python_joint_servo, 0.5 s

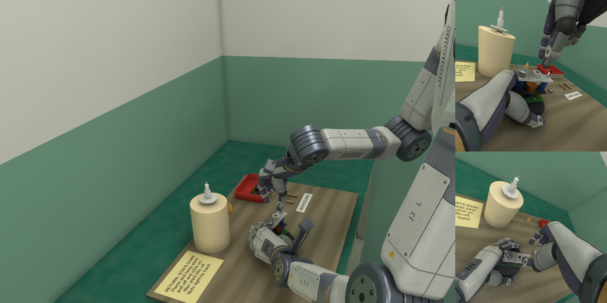R joints 15 11 -50 104 -18 -97 75, 463 -65 137, 0 0 -100, 88 -48 0, 20, tips 15 22 125, 15 71 125, 6 44 74, -10 40 66, -22 39 59. L joints 15 19 -62 67 1 15 83, 446 -64 35, -2 -87 -50, -97 14 -20, 86, tips 15 5 124, 21 -95 125, 5 -98 125, -13 -103 121, -28 -107 100. Torso joints 868. Base. Camera 181 748 696, 40 -81 -43, -91 -42 -6
right.servo_j([0.269, 0.198, -0.875, 1.820, -0.305, -1.695, 1.306])
right.gripper.move(0.020)
right.move_thumb(0.015, 0.022, 0.125)
right.move_index(0.015, 0.071, 0.125)
right.move_middle(0.006, 0.044, 0.074)
right.move_ring(-0.010, 0.040, 0.066)
right.move_little(-0.022, 0.039, 0.059)
left.servo_j([0.263, 0.328, -1.076, 1.165, 0.024, 0.260, 1.454])
left.gripper.move(0.086)
left.move_thumb(0.015, 0.005, 0.124)
left.move_index(0.021, -0.095, 0.125)
left.move_middle(0.005, -0.098, 0.125)
left.move_ring(-0.013, -0.103, 0.121)
left.move_little(-0.028, -0.107, 0.100)
torso.move(0.868)
base.move(0.000, 0.000, 0.000)

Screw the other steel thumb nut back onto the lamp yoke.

right.servo_j([0.235, 0.562, -0.829, 1.892, -0.001, -1.257, 1.036])
right.move_ring(-0.010, 0.040, 0.065)
right.move_little(-0.022, 0.039, 0.060)
left.servo_j([0.264, 0.328, -1.078, 1.166, 0.025, 0.257, 1.456])
left.gripper.move(0.083)
left.move_thumb(0.015, 0.002, 0.124)
left.move_middle(0.004, -0.097, 0.125)
left.move_ring(-0.013, -0.102, 0.121)
left.move_little(-0.028, -0.106, 0.100)
